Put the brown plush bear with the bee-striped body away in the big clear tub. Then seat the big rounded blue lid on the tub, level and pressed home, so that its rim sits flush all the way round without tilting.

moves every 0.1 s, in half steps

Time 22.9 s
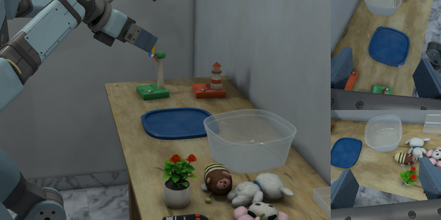C522 R487580555572555543551501414094e414586448 L504585715532562429408504462094e406605776

R500500500500500500494
R508508503498494502500
R520522506494486505500
R529534509489476507500
R537540511485470509500
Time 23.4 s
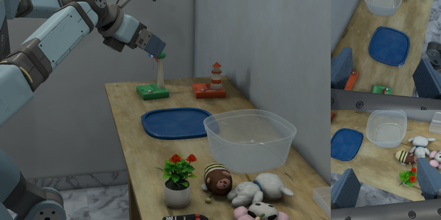C522 R491586556563560549562498421088e417589449 L504585715532562429408504462094e406605776

R539544511483470511500
R539544511485468511500
R539544511485468511500
R539544509483468509500
R539544509483468509500
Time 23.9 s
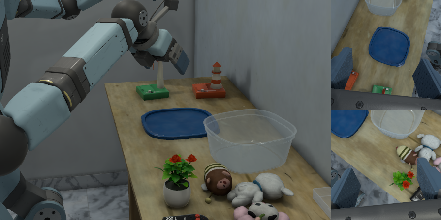C522 R502598559541573554583495445088e430599456 L504585715532562429408504462094e406605776

R539544509485470511500
R539546509485470511500
R537544509483468511500
R537544509483468511500
R538544507485470509500
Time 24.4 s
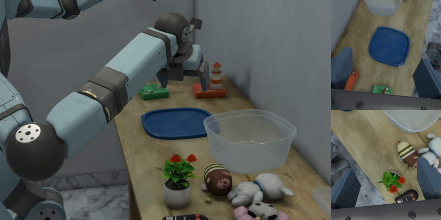C522 R513610562516584551596498473088e443607467 L504585715532562429408504462094e406605776

R536546507485470509500
R534548507483468511500
R534552505485472509500
R536562507487476507500
R538576507490482505500
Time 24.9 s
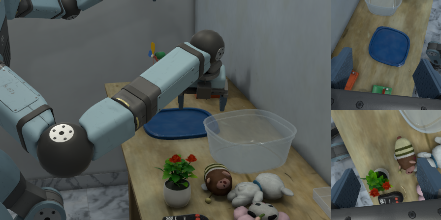C522 R523626564496591541600504499088e454612478 L504584715532562429408504462094e406605776

R540590507494486503500
R538598505496490504500
R534600507496492504500
R528592506496492502500
R522576504496494500500
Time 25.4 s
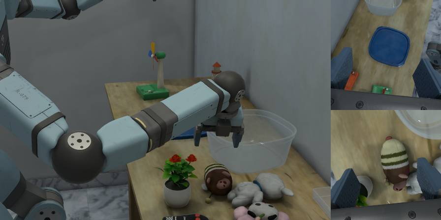C522 R532651566490593536599508508088e458620487 L504585715532562429408504462094e406605776

R514550501496496500500
R506520503
hold
hold
R500504500
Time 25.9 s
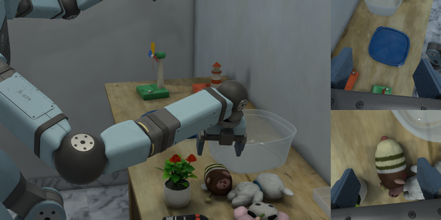C522 R533656566489593535599508509088e459622489 L504584715532562429408504462094e406605776

R498530502
R497560506
R497572510502502500500
R497570510
R497562508
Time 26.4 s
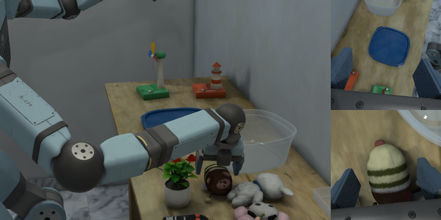C522 R533670568489593536599508509088e457627491 L504585715532562429408504462094e406605776

R497552506
R500530504
R500512502
hold
R498500500500500500460
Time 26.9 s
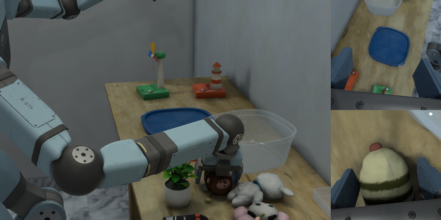C522 R532678569489593536599508509088e457630493 L504584715532562429408504462094e406605776

R500498500500500500460
R500498500500500500460
R500500500500500500460
hold
hold
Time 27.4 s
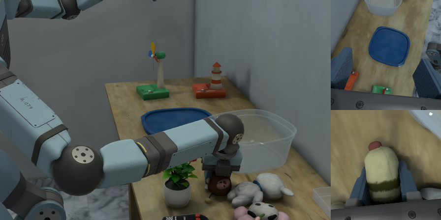C522 R532678569489593536599508509035e457630493 L504584715532562429408504462094e406605776

hold
hold
R500500500500500500495
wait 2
R500472500
R500440500500502498500
R502414500500506498500
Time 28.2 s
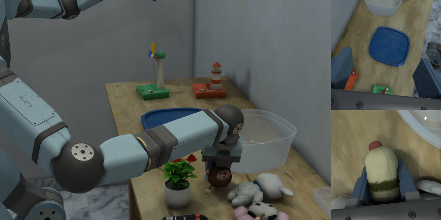C522 R532669569491593536599507507034e457628491 L504585715532562429408504462094e406605776

R504404504498508498500
R511408517498508498500
R521418534498512496500
R535444555499520494500
R548470570499526492500
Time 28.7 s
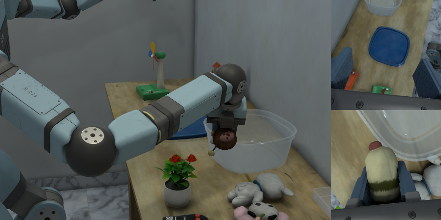C522 R538648578499594535600503494034e463621495 L504584714532562429408504462094e406605776

R553492579497528490500
R555502583497528490500
R555506585499526490500
R555508583499526490500
R555506583497526490500
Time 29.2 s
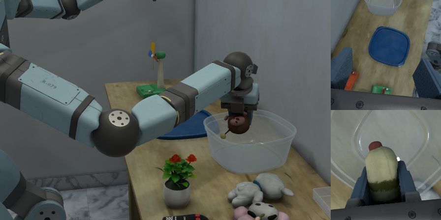C522 R553649601516594531595495468034e474620515 L504585715532562429408504462094e406605776

R553508581497526492500
R546506570499522492500
R536506553499516494500
R520502528498510496500
hold
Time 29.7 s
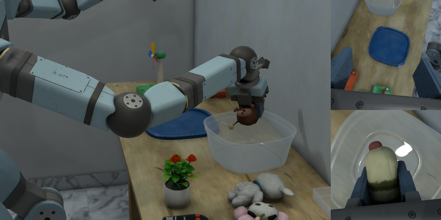C522 R562650615525593526588489454034e479618533 L504585715532562429408504462094e406605776

R502500498
hold
R500502500
R500518500
R500540500
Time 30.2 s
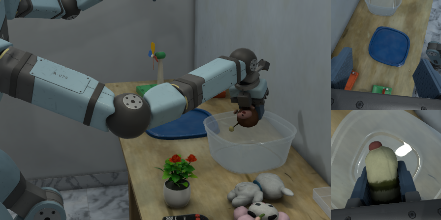C522 R563653615525593526588489454034e479618534 L504584715532562429408504462094e406605776

R500562500
R502576500502500498500
R502576500
R500568500500500500500
R500554500
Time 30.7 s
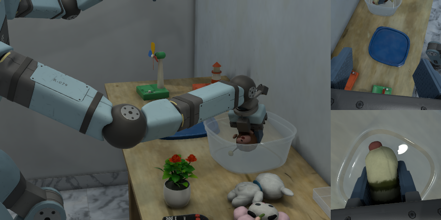C522 R563670615525593527588489454034e476625536 L504585714532562429408504462094e406605776

R500548500500500500540
R500532500
hold
hold
hold
hold
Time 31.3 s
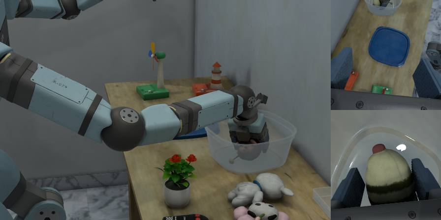C522 R563677615525593527588489454074e475628537 L504585715532562429408504462094e406605776

R500468500
R500432500e507482489
R500406500
R496398502500502500461
R485404509500504500500
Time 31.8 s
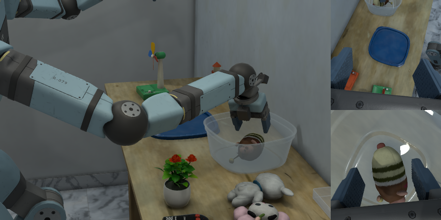C522 R563659615526593527588489454074e478622534 L504584715532562429408504462094e406605776

R474418518502508500500
R468444521504520500500
R464468523504532500500
R457488528504536502500
R453494532506536503500
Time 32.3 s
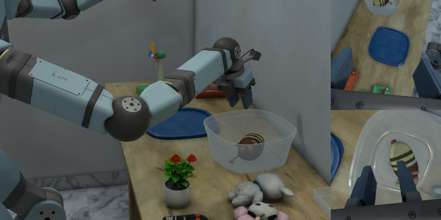C522 R553645621531592523576491436035e478620532 L504585715532562429408504462094e406605776

R449496534506536501500
R447496534506536501500
R447500534506536501500
R447502532504538502500e492524523
R451506532504538502500
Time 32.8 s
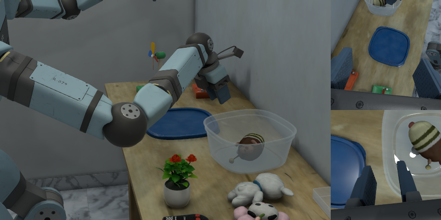C522 R539644630537591516549495413035e477625536 L504584715532562429408504462094e406605776

R453514532506536501500
R451528530504530500500
R447546532502524500500
R451570530502518500500
R457586528502512500500
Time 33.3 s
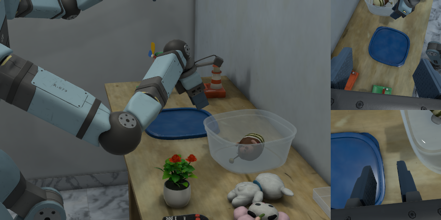C522 R525655638541591509524499403035e473634542 L504585715532562429408504462094e406605776

R468582521502508500500
R477564516502506500500
R485536509
R494512501
hold
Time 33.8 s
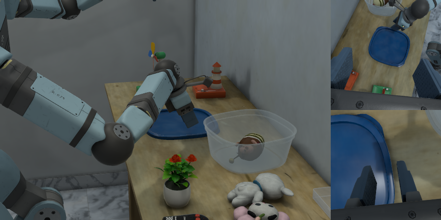C522 R519669642541591508520500402035e468641544 L504585715532562429408504462094e406605776

hold
R500518500500502502500
R500538498
R500546498
R500540498
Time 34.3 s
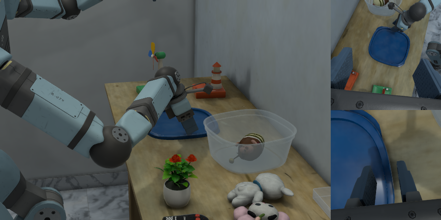C522 R520675642540591508519500402035e467643544 L504585715532562429408504462094e406605776

R498524500
R500508500
hold
R500500500500502500465
hold
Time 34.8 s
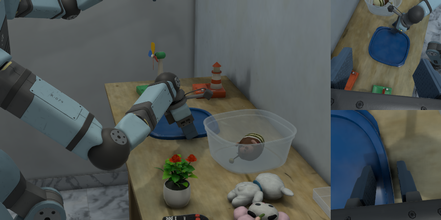C522 R519679641540591508518500402031e466644544 L504585715532562429408504462094e406605776

hold
hold
hold
hold
R507466493500498500500
R513432487
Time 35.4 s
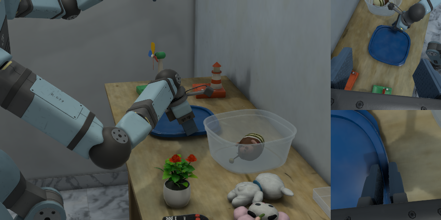C522 R521673640540591508519500402013e467643544 L504585715532562429408504462094e406605776

R519410484500496500500
R524404480500492500500
R537408469500490500500
R548424454500490500500e519466471
R561448441502490500500
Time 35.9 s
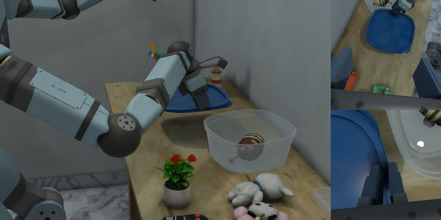C522 R530651631540591511527500404013e473632538 L504585715532562429408504462094e406605776

R570472432502488500500
R575490426500488500500
R573502424500488500500
R573504424500490500500
R573502424500490500500
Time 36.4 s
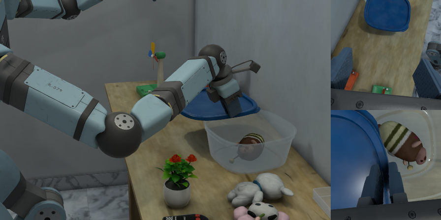C522 R551649611538591515538500407013e474626526 L504585715532562429408504462094e406605776

R573502422500492500500
R571504420500494498500
R569504420500496498500
R565502419
R556502431
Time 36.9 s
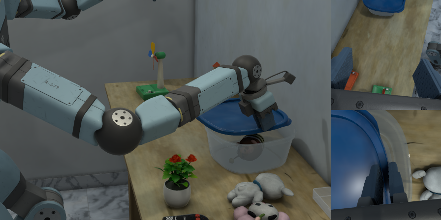C522 R570650589537591517542500409013e475621520 L504585715532562429408504462094e406605776

R543504443
R523502468
hold
R500498500
hold
hold
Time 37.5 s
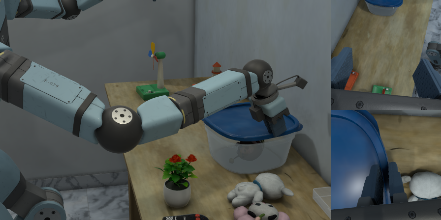C522 R574650583538591517541499409013e475620519 L504585715532562429408504462094e406605776

R498510500502502502500
R494520499502504502500
R496522500
R498518498
R498512500
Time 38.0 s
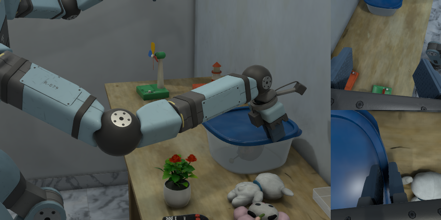C522 R573654583537591516540500408013e474622518 L504585715532562429408504462094e406605776

hold
hold
R500500500
R500500500500500500521
hold
hold
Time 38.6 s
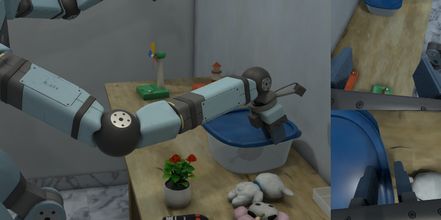C522 R573655583537591516540500408034e474622518 L504585715532562429408504462094e406605776

hold
R500496500
R500480500
R500464502500500500466
R495466514
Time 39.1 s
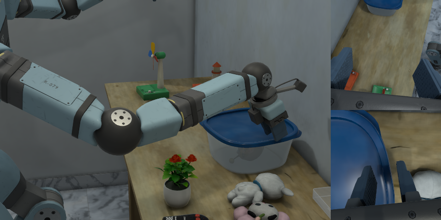C522 R573651583537591516540500408026e475620518 L504585715532562429408504462094e406605776

R487478531498500500500
R477490556496500500500
R469500576e507512539
R467508583498500502500
R467516581498502502500
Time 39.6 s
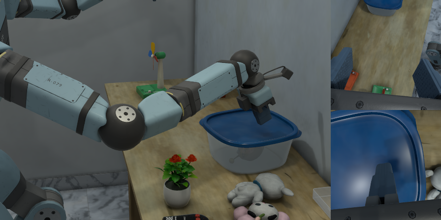C522 R567649599537592514540499408000e476621526 L504584715532562429408504462094e406605776

R475518562496502500500
R482524541
R492536519
R497550506
R500554500
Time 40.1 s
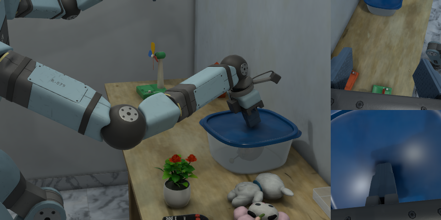C522 R563656609538592513539497408000e476624532 L503584715532562429408504462094e406605776

R498562500
R498566500
R500568500
hold
hold
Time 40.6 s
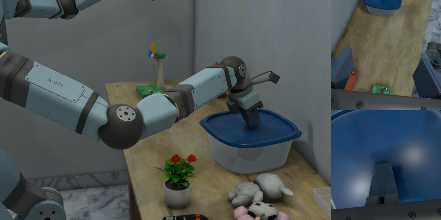C522 R563656609539591513539496408000e476625532 L502584715533562429408505462094e406605776

R500522500
R500480498499500506534
R507464485
R513458469502498498500
R521470446
